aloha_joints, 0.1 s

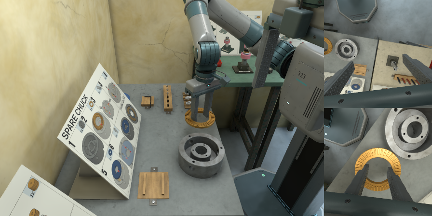R joints 128 31 -120 121 -65 68 -25, 486 -136 98, 0 0 -100, 98 21 0, 49. L joints 145 32 -110 83 133 -107 49, 527 220 414, 0 0 -100, 0 100 0, 128. Torso joints 595. Base. Camera 846 473 648, -25 -76 -59, -95 32 0
[2.524, 0.564, -1.917, 1.444, 2.327, -1.874, 0.857, 1.00, 2.230, 0.545, -2.091, 2.116, -1.140, 1.190, -0.442, 0.38, 0.595, 0.000, 0.000, 0.000]

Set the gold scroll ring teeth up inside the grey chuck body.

[2.524, 0.565, -1.917, 1.445, 2.327, -1.873, 0.858, 1.00, 2.242, 0.407, -2.108, 2.003, -1.077, 1.150, -0.092, 0.47, 0.595, 0.000, 0.000, 0.000]
